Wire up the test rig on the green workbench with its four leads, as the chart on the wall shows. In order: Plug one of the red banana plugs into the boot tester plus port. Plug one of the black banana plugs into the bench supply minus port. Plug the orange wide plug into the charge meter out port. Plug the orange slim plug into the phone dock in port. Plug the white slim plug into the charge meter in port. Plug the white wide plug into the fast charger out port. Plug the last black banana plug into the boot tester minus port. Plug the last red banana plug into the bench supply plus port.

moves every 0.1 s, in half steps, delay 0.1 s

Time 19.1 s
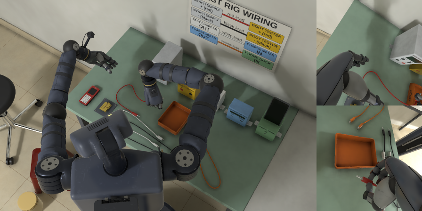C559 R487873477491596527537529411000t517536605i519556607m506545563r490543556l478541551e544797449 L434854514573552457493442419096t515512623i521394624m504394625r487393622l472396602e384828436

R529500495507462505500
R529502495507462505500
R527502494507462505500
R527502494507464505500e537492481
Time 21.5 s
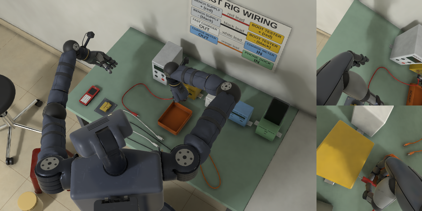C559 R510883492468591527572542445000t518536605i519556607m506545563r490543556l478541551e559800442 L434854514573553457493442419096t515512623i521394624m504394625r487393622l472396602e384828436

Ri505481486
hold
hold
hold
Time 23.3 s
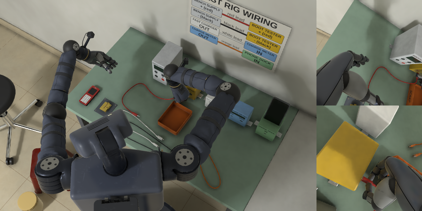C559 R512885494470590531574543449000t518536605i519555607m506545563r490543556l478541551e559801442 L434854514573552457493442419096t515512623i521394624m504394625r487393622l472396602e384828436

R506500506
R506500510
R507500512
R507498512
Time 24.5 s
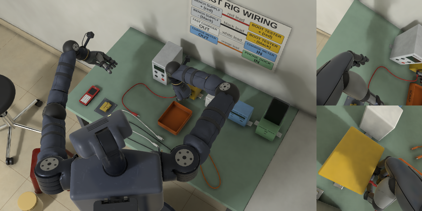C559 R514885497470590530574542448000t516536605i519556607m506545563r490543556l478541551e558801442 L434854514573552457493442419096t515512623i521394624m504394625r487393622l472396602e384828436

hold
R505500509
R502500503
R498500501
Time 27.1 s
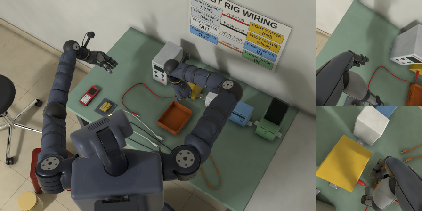C559 R514874492475592529577537448012t517528606i517566608m506543574r490540566l479540559e560796441 L435854514573553457493442419096t515512623i521394624m504394625r487393622l472396602e384828436

R477432444487520477500
R484460440487530485500
R492482442490536490500
R496500445492538493500
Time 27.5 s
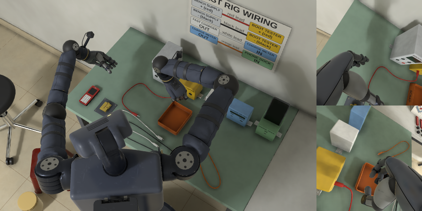C559 R511862480492597523571521432012t517528606i517567608m506543574r490540566l479540559e555789443 L434854514573552457493442419096t515512623i521394624m504394625r487393622l472396602e384828436

R496506445492538498500
R497508446493538500500
R498510448495538499500
R498512448495538499500
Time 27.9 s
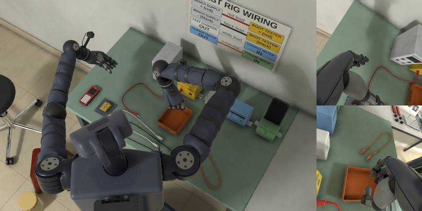C559 R510863469501598519549516415012t517528606i517567608m506543574r490540566l479540559e557790442 L434854514573552457493442419096t515512623i521394624m504394625r487393622l472396602e384828436

R498512448493538500500
R498512448493538500500e523508487
R498514448494538501500e523504484
R498516448494538501500
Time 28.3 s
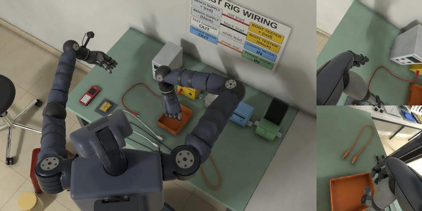C559 R510866457506599514523512404012t517528606i517567608m506543574r490540566l479540559e561792439 L434854514573552457493442419096t515512623i521394624m504394625r487393622l472396602e384828436

R498516448494538501500
R499516447494538501500
R499518447495538503500
R498520448495538503500
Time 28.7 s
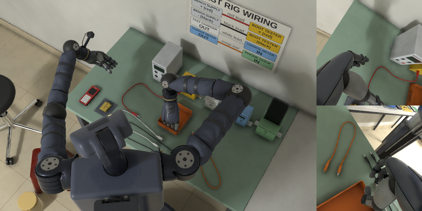C559 R510870446509599508495508400012t517528606i517567608m506543574r490540566l479540559e567794435 L434854514573552457493442419096t515512623i521394624m504394625r487393622l472396602e384828436

R498520448495538503500
R500520449495538503500
R500522449495538503500
R500522449495538503500
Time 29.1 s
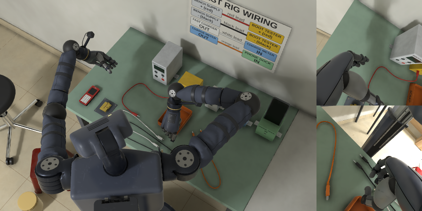C559 R509874435508600502467505406012t517528606i517567608m506543574r490540566l479540559e575798428 L434854514573552457493442419096t515512623i521394624m504394625r487393622l472396602e384828436

R500520452495536503500
R499516459495530503500
R499512470497522502500
R498506485
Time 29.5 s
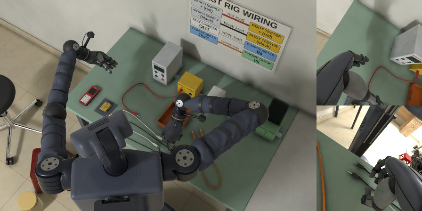C559 R509878425506600497445501416012t517528606i517567608m506543574r490540566l479540559e582801420 L434854514573552457493442419096t515512623i521394624m504394625r487393622l472396602e384828436

hold
hold
hold
R505520488501502502500i500499500e502498496
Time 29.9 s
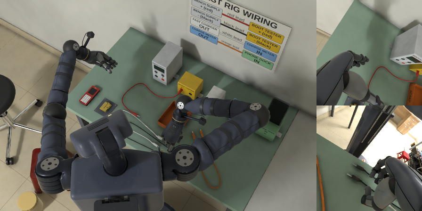C559 R509879424506600496443500418012t517528606i517567608m506543574r490540566l479540559e583801419 L434854514573552457493442419096t515512623i521394624m504394625r487393622l472396602e384829436

R509540476e503506494
R510552473e503518494
R507554480
R503546489
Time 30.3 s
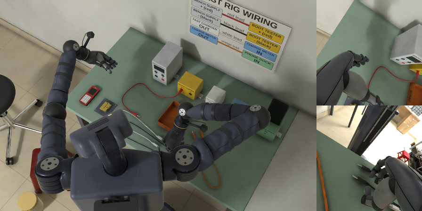C559 R511887420505600496442500418011t517528606i517566608m506543574r490540566l479540559e583803418 L434854514573552457493442419096t515512623i521394624m504394625r487393622l472396602e384828436

R501536497t500504500i500496500
R499520498t500505500i500495500
R498506497i500495500
Ri500496500
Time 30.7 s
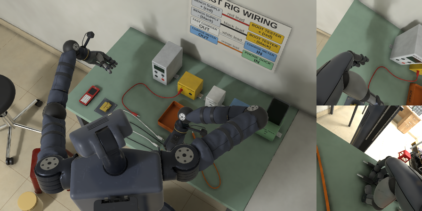C559 R510893419505600496442500418006t517532606i518562607m506543574r490540566l479540559e582806419 L434854514573552457493442419096t515512623i521394624m504394625r487393622l472396602e384828436

Ri500496500
Rt500502500i500496500
R500502500t500502501i500496501
Rt500499500i500501500
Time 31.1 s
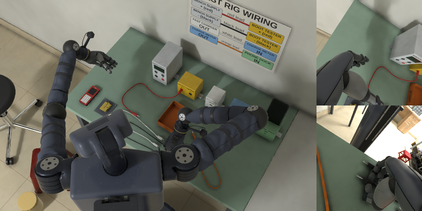C559 R510893418505600496442500418002t517534606i518558607m507543574r490540566l479540559e582806419 L434854514573552457493442419096t515512623i521394624m504394625r487393622l472396602e384828436

Rt500501499i500499499r500500499
Rt501504498i501497498m500500497r500500497l500500498
Rt501505498i501495498
Rm500500497r500500497l501500497
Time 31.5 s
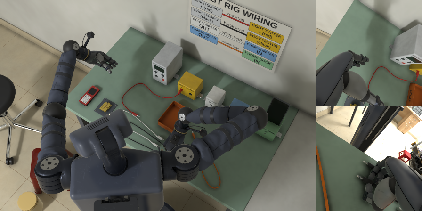C559 R510894418505600496442500418001t517534605i519558606m507543572r490540564l479540558e582806419 L434854514573552457493442419096t515512623i521394624m504394625r487393622l472396602e384828436

Rt501505498i501495499m500500497r500500497
R500498500t501507497i501494498m500500497r500500497l501500498
R500486500t502514493i502488494m500500497r500500497l500500498
R497468502502498499500t502519489i503483489m500500497r500500497l500500498
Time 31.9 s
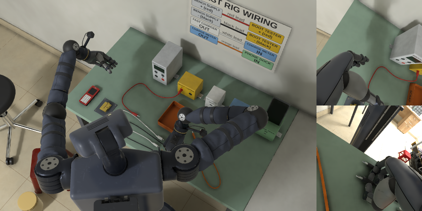C559 R510893418505600496442500418000t518535605i519557607m507543569r490540561l479540555e582806419 L434854514573552457493442419096t515512623i521394624m504394625r487393622l472396602e384828436

R491438505503490498500m500500497l500500498
R486416508507484496500t503519489i504482488m500500497r500501498l500501498
R481404515511480496500i504481488r500501498l500501498
R476404523511476496500m500501498e481450527
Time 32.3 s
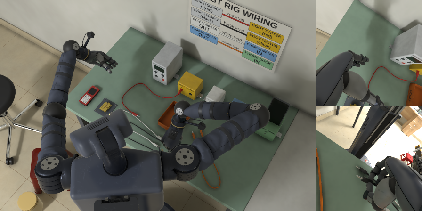C559 R508879420507600501449505414000t517537605i519556607m507543565r490540558l479540553e583802419 L434854514573552457493442419096t515512623i521394624m504394625r487393622l472396602e384828436

R473416534514470496500r500501499l500501499
R470432545516466495500
R468450553517466497500
R468464560518466499500i504482487m500501499r499501499
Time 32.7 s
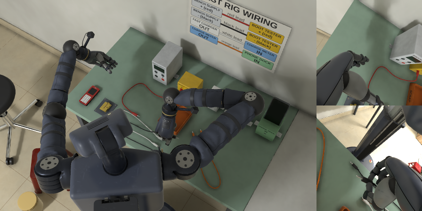C559 R503862428508599514470516406000t517536605i519556608m507544563r490541557l478541551e577793426 L434854514573552457493442419096t515512623i521394624m504394625r487393622l472396602e385827436

R469472562518466499500
R471476561518466499500
R469482562519464501500
R469486562519464501500e458480527
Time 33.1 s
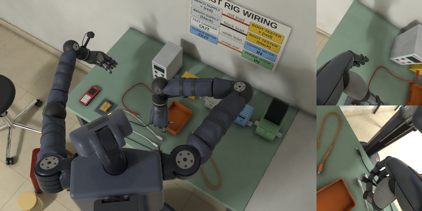C559 R496856442503596528494528404000t517537605i519556607m507545563r490542556l478542551e567788435 L434854514573553457493442419096t515512623i521394624m504394625r487393622l472396602e385827436

R470492564517466502500e458484524
R470498564518466503500
R468506565519466505500
R467512563517466506500
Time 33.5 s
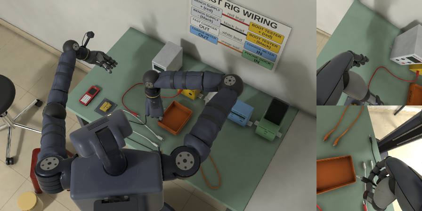C559 R489855456492591540518541410000t517537605i519556607m507545562r490542556l478542551e559785440 L434854514573552457493442419096t515512623i521394624m504394625r487393622l472396602e384828436

R467518563516466507500
R468524565517466509500
R466530566517466509500
R466534566518464511500
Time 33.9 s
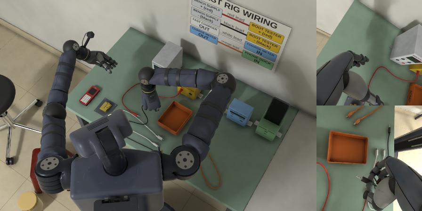C559 R481859471476585546537552423000t517537605i519556607m507545562r490542556l478542551e553788444 L434854514573553457494442419096t515512623i521394624m504394625r487393622l472396602e384828436

R467538567516464512500e477518513
R467538567515466510500e479522512
R466538566515466510500t503519489i504481486r500501499e481530511
R467538563516468512500e483534510
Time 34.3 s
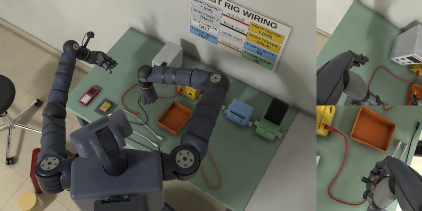C559 R473867485458578547550563441000t517537605i519556607m507545562r490542556l478542551e548792447 L434854514573553457494442419096t515512623i521394624m504394625r487393622l472396602e384828436

R475532553512474509500e485526506
R482522536508480507500 Le497502499
R490510519505490504500
R497500506
